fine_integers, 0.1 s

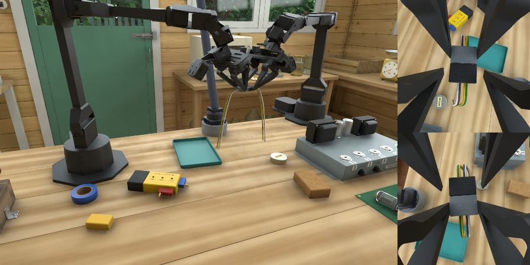R 215 -56 1034, 0 51 -86, 100 1 1, 34. L 213 -14 1036, 2 -56 -83, -100 -2 -2, 52. Camera 807 -508 1203, -81 44 -39, 47 88 1
21511,-5570,103422,-19064,-19367,-5278,3450,21321,-1416,103649,18965,-18767,6022,5246

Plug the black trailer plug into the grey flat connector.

21526,-5575,103419,-19063,-19369,-5281,2935,21214,-300,104370,18975,-18930,5706,5245
